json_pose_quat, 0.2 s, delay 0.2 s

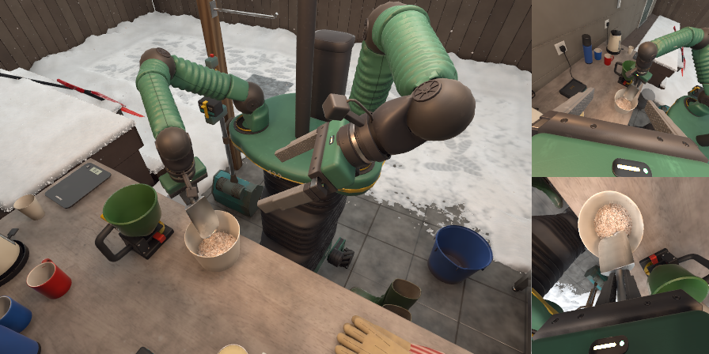R 442 -140 1112, -12 -25 -96, 96 -28 -5, 18. L 462 180 1383, 24 -74 -62, -94 -33 3, 110. Base. Camera 753 382 1750, -55 -43 -71, -56 83 -6
{"right": {"position": [0.442, -0.140, 1.112], "rotation": [0.065, 0.790, 0.597, -0.124], "gripper": 0.018}, "left": {"position": [0.462, 0.180, 1.383], "rotation": [0.261, 0.738, -0.516, 0.347], "gripper": 0.110}, "base": [0.000, 0.000, 0.000]}

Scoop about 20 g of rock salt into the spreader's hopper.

{"right": {"position": [0.444, -0.129, 1.052], "rotation": [0.127, 0.777, 0.587, -0.189], "gripper": 0.000}, "left": {"position": [0.462, 0.181, 1.383], "rotation": [0.262, 0.738, -0.516, 0.348]}}
